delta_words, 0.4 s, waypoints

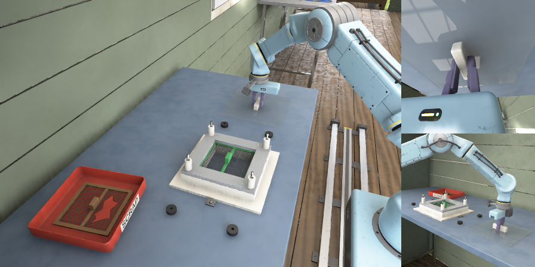R 210 564 993, 0 100 -1, -92 0 38, 15. Base. Camera 585, 0 58 81, 100 0 0

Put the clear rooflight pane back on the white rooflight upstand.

R left 5 up 89 near 11 close 15 B500500500
